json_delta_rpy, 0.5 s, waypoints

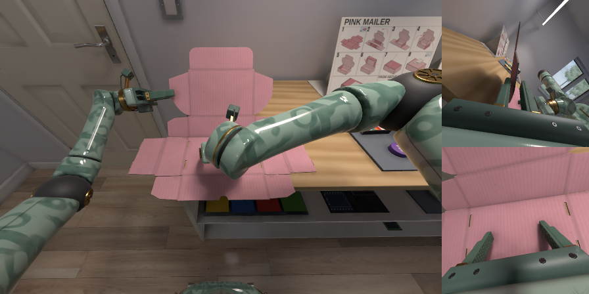R 500 -5 868, 63 8 -77, 12 -99 0, 96. L 659 157 967, 9 -99 11, -82 -2 57, 20. Base. Head 0 49. Camera 218 0 1208, 66 0 -75, 0 -100 0

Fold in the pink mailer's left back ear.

{"right": {"position": {"x": 1.9, "y": -1.2, "z": -7.4}, "rotation": {"roll": 0.1, "pitch": 0.7, "yaw": -0.1}}, "left": {"position": {"x": -3.3, "y": 40.9, "z": -9.1}, "rotation": {"roll": 0.5, "pitch": 0.5, "yaw": -0.2}}, "base": {"forward": 0.0, "left": 0.1, "turn_left": 0.0}}
